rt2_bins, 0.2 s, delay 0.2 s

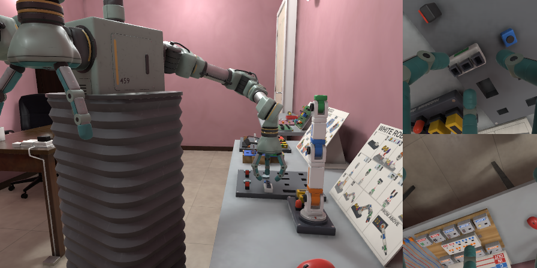R 329 -380 349, 0 0 -100, 49 87 0, 142, tips 0 -82 147, 71 41 147, -71 41 147. L 414 330 73, 0 0 -100, -43 90 0, 57, tips 0 41 146, 30 -17 146, -30 -17 146. Base. Camera 763 -602 413, -56 81 -18, 82 57 -2

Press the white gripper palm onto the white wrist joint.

0 128 128 128 128 128 128 0 128 128 128 128 128 128 128 128 128 129 128 119 128 128 128 157 128 125 129 127 129 128 129 128 128 128 128 128
